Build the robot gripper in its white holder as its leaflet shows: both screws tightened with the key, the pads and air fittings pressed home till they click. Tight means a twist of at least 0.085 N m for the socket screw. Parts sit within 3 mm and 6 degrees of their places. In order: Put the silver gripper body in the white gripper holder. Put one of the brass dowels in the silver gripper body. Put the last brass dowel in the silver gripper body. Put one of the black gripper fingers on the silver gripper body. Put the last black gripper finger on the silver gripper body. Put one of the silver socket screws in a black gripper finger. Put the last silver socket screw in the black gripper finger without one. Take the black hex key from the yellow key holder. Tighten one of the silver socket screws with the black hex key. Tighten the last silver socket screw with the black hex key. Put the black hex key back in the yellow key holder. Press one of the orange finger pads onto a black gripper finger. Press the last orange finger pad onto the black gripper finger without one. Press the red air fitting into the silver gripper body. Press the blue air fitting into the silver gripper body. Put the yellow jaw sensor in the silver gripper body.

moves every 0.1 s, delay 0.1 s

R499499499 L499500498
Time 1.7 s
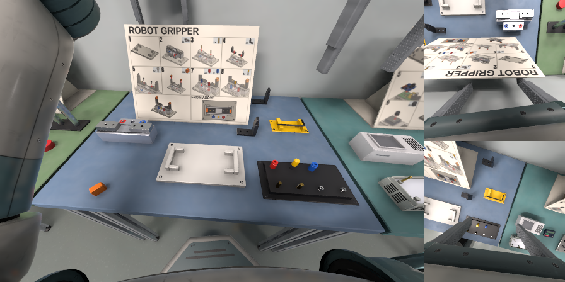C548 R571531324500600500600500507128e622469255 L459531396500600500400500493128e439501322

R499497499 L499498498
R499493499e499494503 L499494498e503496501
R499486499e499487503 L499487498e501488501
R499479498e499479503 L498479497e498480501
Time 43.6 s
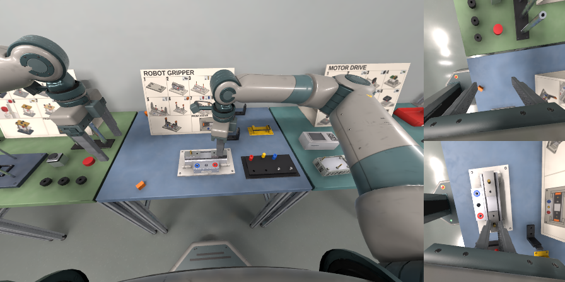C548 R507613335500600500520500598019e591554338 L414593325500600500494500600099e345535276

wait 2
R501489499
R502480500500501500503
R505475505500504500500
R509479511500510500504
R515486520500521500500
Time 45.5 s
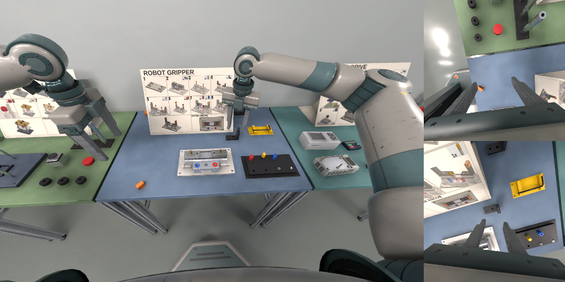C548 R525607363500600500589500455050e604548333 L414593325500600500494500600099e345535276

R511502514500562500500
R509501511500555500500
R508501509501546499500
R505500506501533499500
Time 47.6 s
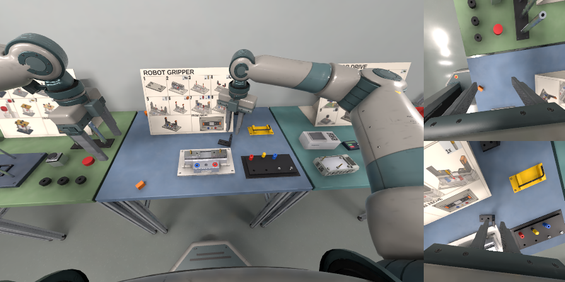C548 R520608359500600500591500458032e601548334 L414593325500600500494500600099e345535276

R500500498500496500500
hold
hold
hold
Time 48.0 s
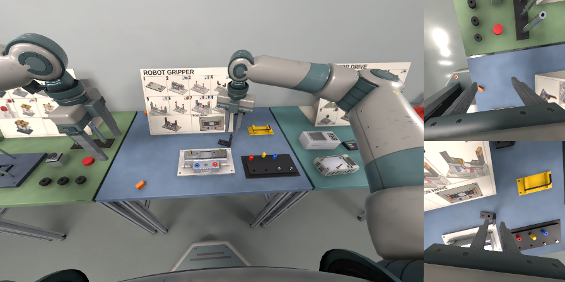C548 R520608358500600500595500469032e601549335 L414593325500600500494500600099e345535276

R501506499
R501514499
R501521499
R501523500500501500500
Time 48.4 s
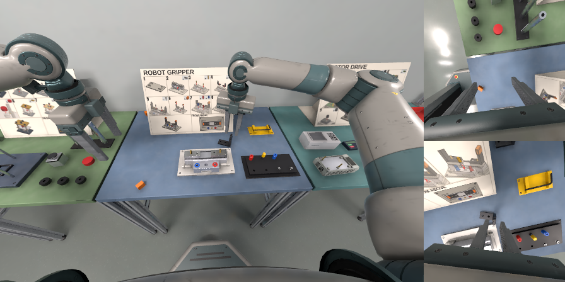C548 R520610358500600500595500469032e601550335 L414593325500600500494500600099e345535276

R501522500
R501519499
R500515499
R501510499
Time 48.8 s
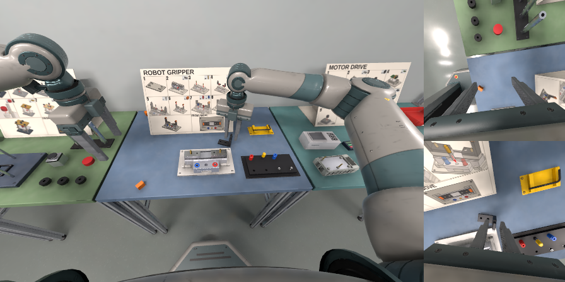C548 R520618359500600500595500468032e601554335 L414593325500600500494500600099e345535276

hold
R501502499
hold
R501500499500500500468
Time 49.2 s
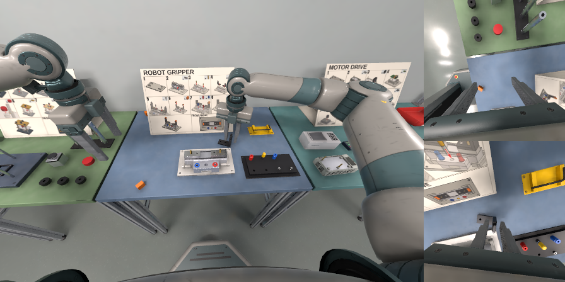C548 R520621359500600500595500468032e601556335 L414593325500600500494500600099e345535276

hold
R501499499
hold
hold
hold
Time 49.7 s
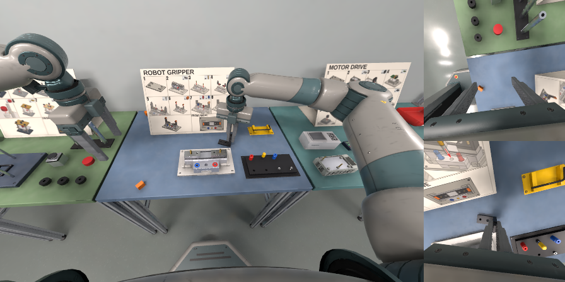C548 R520621359500600500595500468010e601556335 L414593325500600500494500600099e345535276

R500491499
R500483499500498500500e499488501
R499476498500493501500
R498473497500487500500
R494471495500478500500
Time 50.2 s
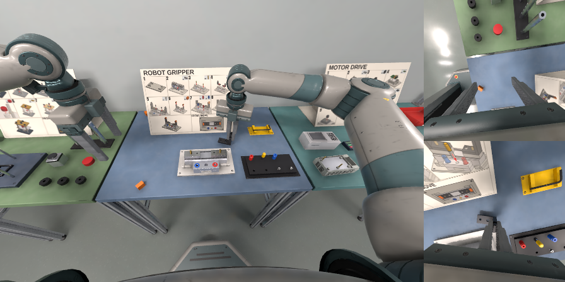C548 R520617358500600500596500471010e601553335 L414593325500600500494500600099e345535276

R489470493500469500500
R483470490499458500500
R478472487499449500500
R475477485500443500500
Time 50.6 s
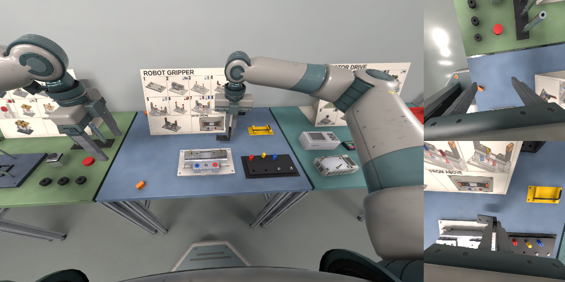C548 R516608357500600500600500503010e598548336 L414593325500600500494500600099e345535276

R472480484500439500500e475490508
R471485483500437500500
R469487482499436500500
R468489482499436501500
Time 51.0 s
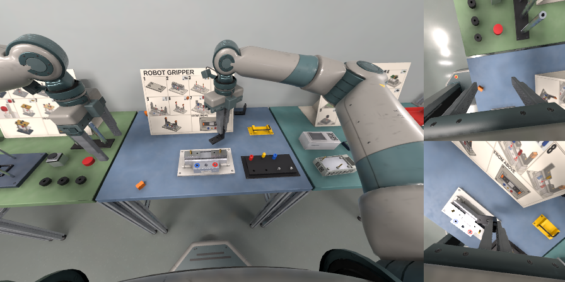C548 R507600352501600500575500566010e590545338 L414593325500600500494500600099e345535276

R468490481500436501500
R468491481500436501500e470495506
R469492481500436501500e470483504
R469492482500436500500e468485504
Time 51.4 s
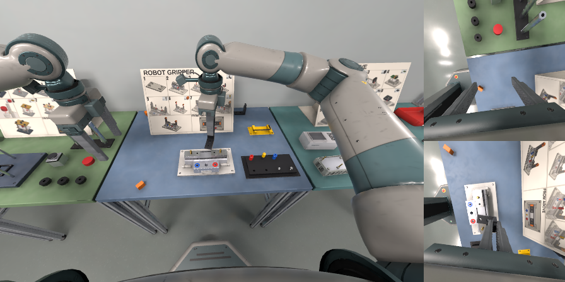C548 R496597346500600500509500600010e580544341 L414593325500600500494500600099e345535276

R469492482500436501500e469490503
R471493482500436501500
R472494483500436501500
R475495485500439501500
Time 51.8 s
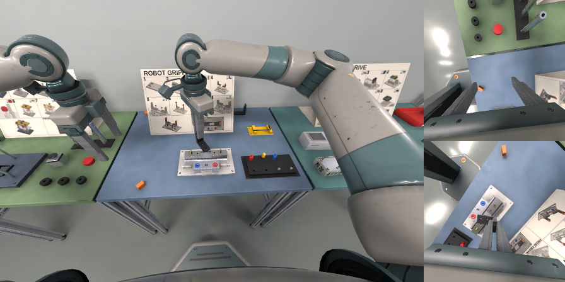C548 R485595340500600500439501579010e569540342 L414593325500600500494500600099e346535276

R476497486500443500500e473496501
R479500488500452500500e480490500
R482502489500460500500e481489499
R487505491500471501500
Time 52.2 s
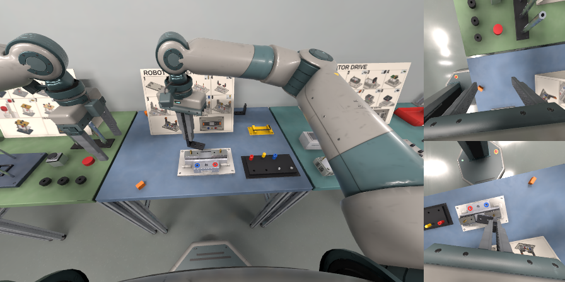C548 R477594335501600500403501523010e560539342 L414593325500600500494500600099e346535276

R491508493500481501500
R496509496500490501500
R499510497
R500507498500498500500
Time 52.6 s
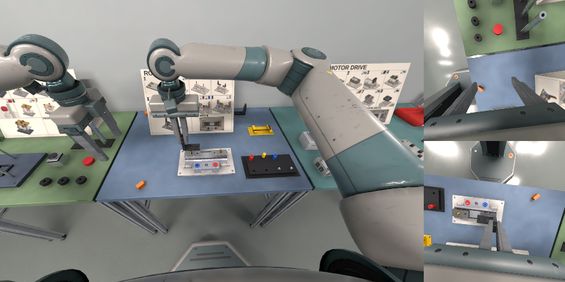C548 R473597333500600500400500495010e557540342 L414593325500600500494500600099e346535276

R501503499
hold
hold
R501501499
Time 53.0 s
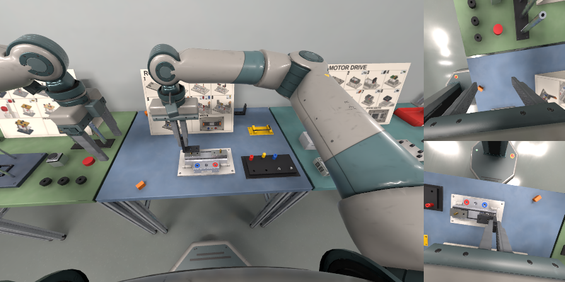C548 R473599333500600500400500493010e556541343 L414593325500600500494500600099e346535276

R501503500
R501504499
R501504499
R501503499
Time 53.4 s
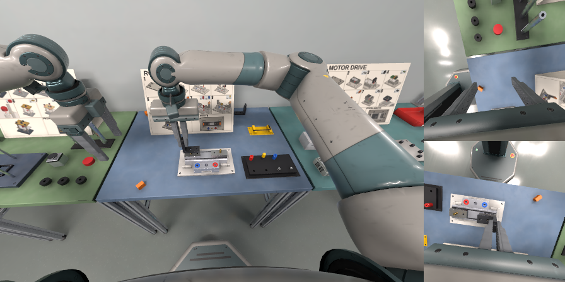C548 R473600333500600500400500493010e556542343 L414593325500600500494500600099e346535276

R501503499
R501503499
hold
R501501499
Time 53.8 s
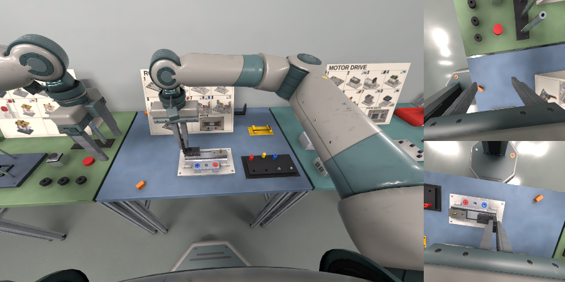C548 R473602333500600500400500494010e556543343 L414593325500600500494500600099e346535276

hold
hold
R501501499
R501504499
R501506499
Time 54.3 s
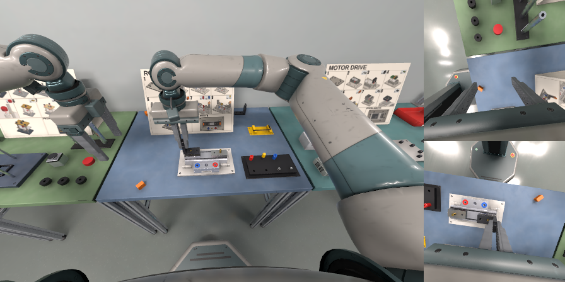C548 R473602333500600500400500494010e556543343 L414593325500600500494500600099e346535276

R501506499
R501506499
R501506499
hold
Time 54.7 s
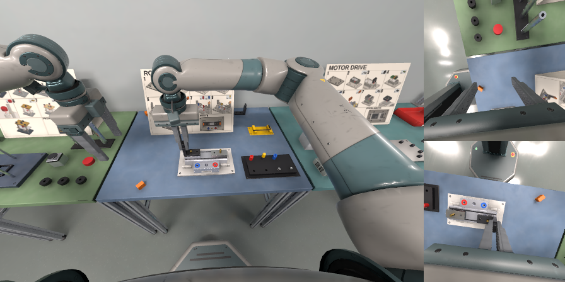C548 R473605333500600500400500494010e556545343 L414593325500600500494500600099e346535276

hold
hold
R502501499500500500517
hold
hold
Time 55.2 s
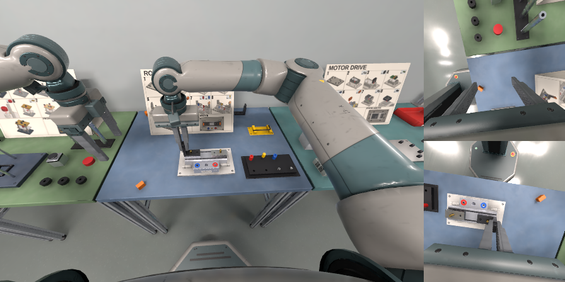C548 R473605333500600500400500494015e557545343 L414593325500600500494500600099e346535276

hold
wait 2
R501488499
R502477500
R511466504501502500500
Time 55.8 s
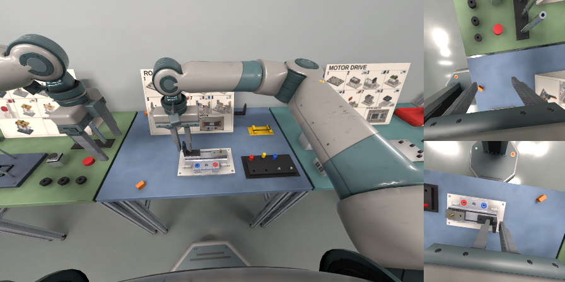C548 R473605333500600500400500494027e557545343 L414593325500600500494500600099e346535276

R524464510501504500500
R542474519500511500500
R556488526500518500500
R565502530499529500500e562502493
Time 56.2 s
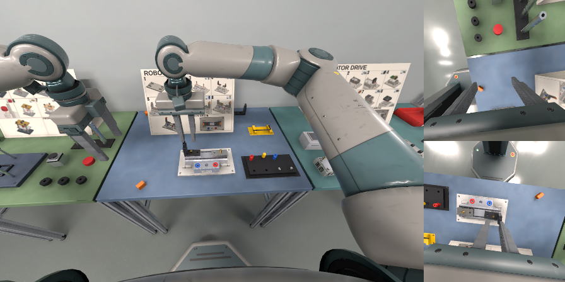C548 R479594336500600501400500498027e563539342 L414593325500600500494500600099e346535276

R568508531500538500503
R567509532500548500500
R566509532500555500500
R564509535500560499500
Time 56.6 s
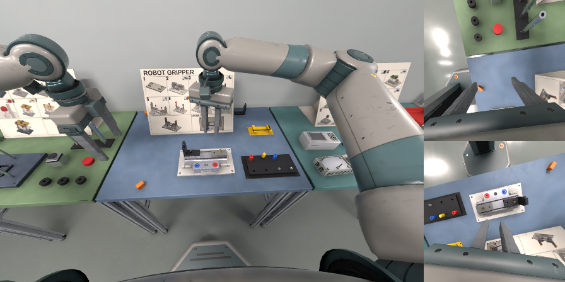C548 R501596347500600500407500538030e585540339 L414593325500600500494500600099e345535276

R562510539500562499500e545504484
R556510546500562499500e535502486
R550510552501562500500
R542510559501561499500
